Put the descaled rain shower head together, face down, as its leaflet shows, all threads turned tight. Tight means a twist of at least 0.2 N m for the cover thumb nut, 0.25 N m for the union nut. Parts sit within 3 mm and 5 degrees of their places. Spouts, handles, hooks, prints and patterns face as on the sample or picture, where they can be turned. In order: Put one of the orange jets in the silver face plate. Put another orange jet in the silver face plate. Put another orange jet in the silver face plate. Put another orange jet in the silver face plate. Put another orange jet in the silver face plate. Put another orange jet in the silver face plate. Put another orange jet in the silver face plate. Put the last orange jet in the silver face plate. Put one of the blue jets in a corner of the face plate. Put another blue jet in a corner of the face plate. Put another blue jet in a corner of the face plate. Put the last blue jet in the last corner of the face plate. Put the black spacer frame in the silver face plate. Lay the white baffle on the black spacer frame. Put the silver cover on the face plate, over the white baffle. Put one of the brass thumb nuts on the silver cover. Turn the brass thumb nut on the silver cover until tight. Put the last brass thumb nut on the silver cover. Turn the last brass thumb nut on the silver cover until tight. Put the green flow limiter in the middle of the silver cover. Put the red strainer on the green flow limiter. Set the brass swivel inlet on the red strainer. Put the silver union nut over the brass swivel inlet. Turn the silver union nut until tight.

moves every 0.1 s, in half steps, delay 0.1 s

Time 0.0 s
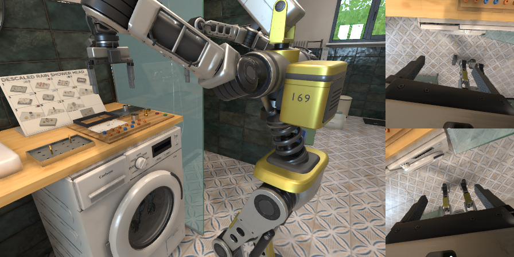C522 R505537481500600500571500570110e569493514 L437534415500600500571500570110e469484350

hold
R508500502 L501506494500490500500
R521500505 L503514486500476500500
R541500514 L503528472500466500500
R563500522 L504544456500462500500
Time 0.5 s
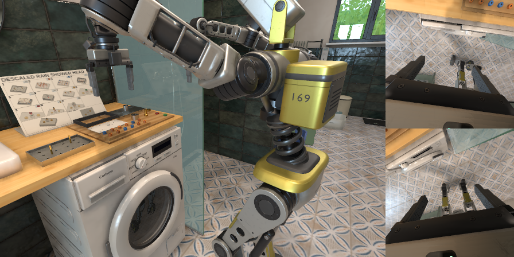C522 R510538482500600500571500570110e573494516 L438537412500600500560500580110e469486347

R583500526 L508560444500462500500
R594498528 L510568436500462500500
R598498531 L510568433500462500500
R598500531e599510525 L509562438500462500500
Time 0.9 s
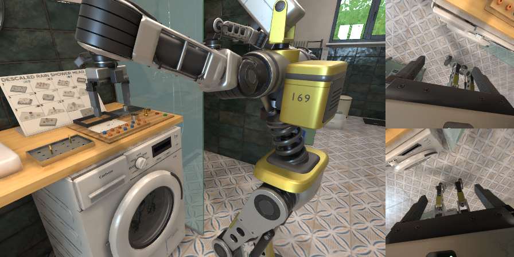C522 R526537488499600500571500570110e585495522 L439549401500600500538500592110e470495337

R598500531e600510517 L508550454500464500500
R598500531 L504534471499464498500
R597500533 L503518483497472499500e498578501
R600502534 L502506492497486499500e499526503
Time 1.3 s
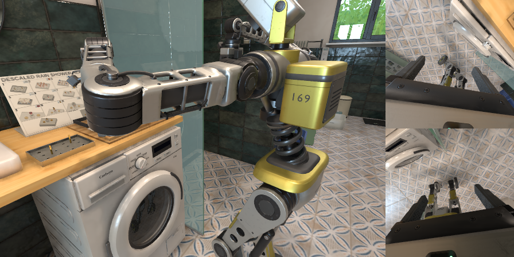C522 R550538495499600500571500570110e613500527 L440559392500600501511499599110e470526330

R601500531
R598500531
R598500531
R599500532
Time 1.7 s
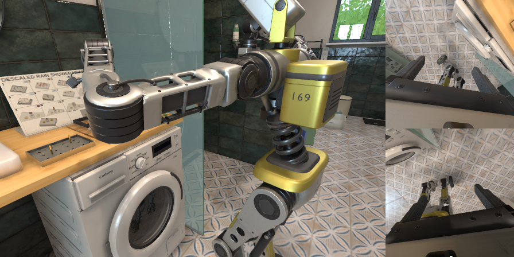C522 R571538502499600500571500570110e636507523 L440559392500600500509500600110e470527330

R593500531
R587500528
R565498521
R534500511
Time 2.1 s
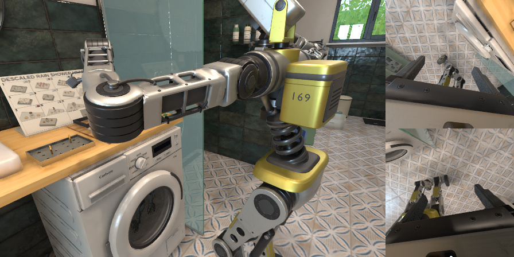C522 R587538507499600500571501570110e650514516 L441559392500600500510500600110e470527330

R513500505e509504492
R507500503e506502494
R508500504e504502495
R508500504e504504495
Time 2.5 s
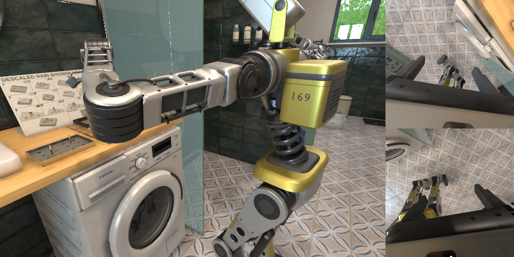C522 R591538508500600500571500570110e654517512 L441559392500600500510500600110e470527330

R507500503
R503500501e501502497
Re497500499
Re497500499
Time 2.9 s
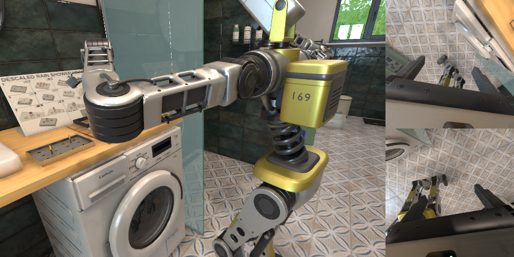C522 R592538509500600500571500570110e655517512 L441559392500600500510500600110e470527330

Re497500499
Re499500498 L500500500
Re499500498
Re499500498
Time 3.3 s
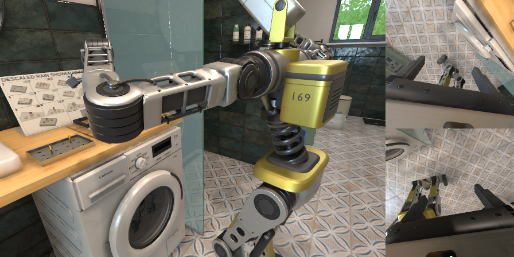C522 R592538509500600500571500570110e655517512 L441559392500600500510500600110e470527330

Re499498498
Re499498498
Re501498497
Re501500497
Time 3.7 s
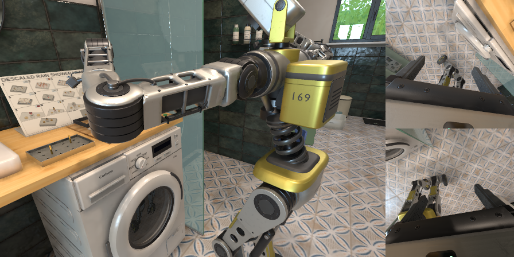C522 R592538509500600500571500570110e655517512 L441559392500600500510500600110e470527330

Re499500498
Re499500498
Re501498497
hold
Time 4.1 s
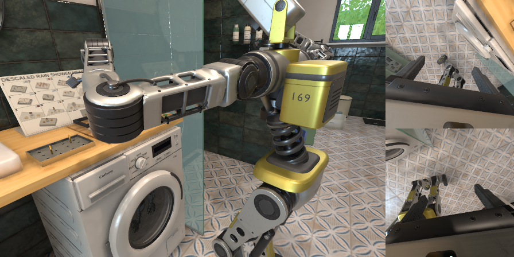C522 R592538509500600500571500570110e655516511 L441559392500600500510500600110e470527330

hold
hold
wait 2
B506500500
B518500500
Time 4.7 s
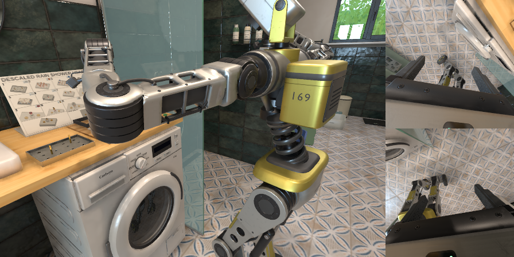C522 R592538509500600500571500570110e655516512 L441559392500600500510500600110e469527331

B534500499
B547500499
B555500499
B559500499
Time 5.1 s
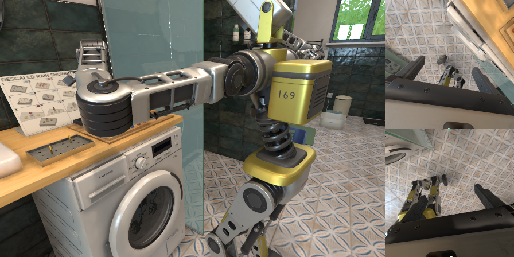C522 R581538520500600500572500570110e643516524 L430559403500600500510500600110e457527344

B558500498
B553500498
B543500499
B530500500
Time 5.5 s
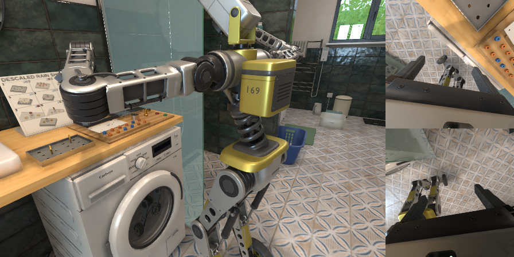C522 R566538535500600500572500570110e630516537 L414559420501600500510500599110e443527357

B514500500
hold
hold
B501500498
